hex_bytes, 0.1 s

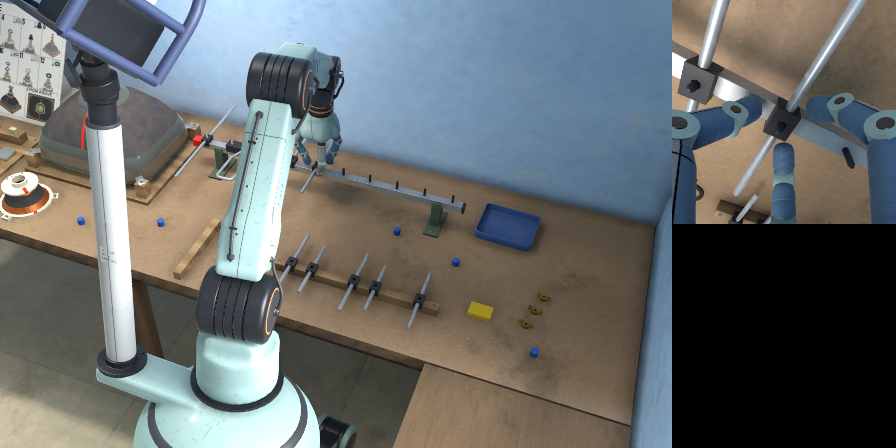R -37 1100 1410, -3 100 2, 92 4 -38, 38, tips 0 -27 146, 24 13 146, -24 13 146. Base. Camera 1915, 0 68 74, 100 0 0

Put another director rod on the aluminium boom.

7B480B78B800800800BAA800800800800800800800800800800800800
